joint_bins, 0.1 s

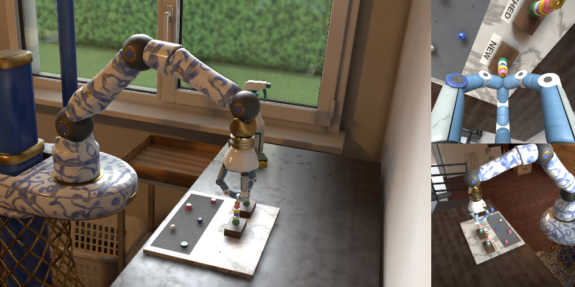R joints 4 37 -7 74 4 69 -13, 602 -74 110, 1 0 -100, 100 5 1, 1, tips 0 -8 132, 7 4 131, -7 4 131. Torso joints 535. Base. Camera 912 -1183 731, -30 88 -38, 94 35 6

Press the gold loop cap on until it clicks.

128 127 128 127 128 130 128 0 128 126 129 130 129 129 126 129 129 128 128 128 128
